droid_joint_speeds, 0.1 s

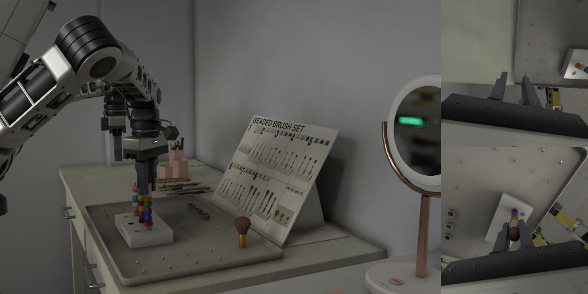R joints 134 20 -123 106 -51 69 111, 387 -63 887, 0 0 -100, -71 -71 0, 18. L joints 126 65 -107 120 -69 97 -130, 353 266 907, 0 0 -100, -7 -100 0, 30. Torso joints 241. Base. Camera 227 -1116 1147, 30 94 -16, 95 -30 0

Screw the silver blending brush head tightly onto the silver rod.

[0.25, -0.18, -0.32, 0.01, 0.30, -0.25, 1.39, 1.00, -0.01, 0.00, -0.01, 0.01, -0.01, -0.01, 0.00, 0.73, 0.005, 0.000, 0.000, 0.00]
